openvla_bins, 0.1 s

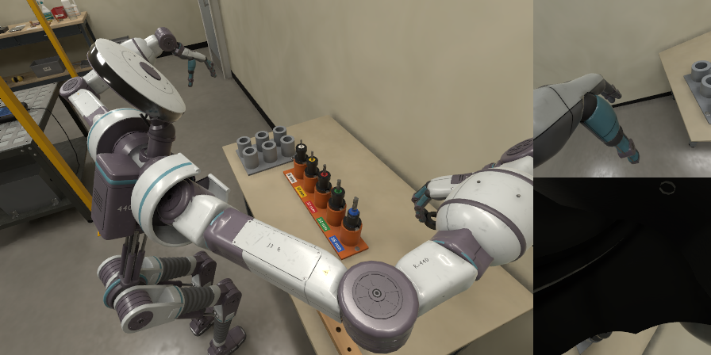R 456 110 760, 12 73 67, -81 -32 49, 40, tips 23 28 153, 33 88 154, 8 89 154. L -334 -512 1466, 10 73 68, -74 51 -44, 119, tips 22 14 152, 30 -130 154, 6 -130 154. Camera 916, -10 -73 -68

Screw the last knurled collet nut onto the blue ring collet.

113 119 136 125 109 109 53 128 128 128 128 128 128 128 128 128 128 128 128 128 128 128 255 128 128 128 128 128 128 128 128 128
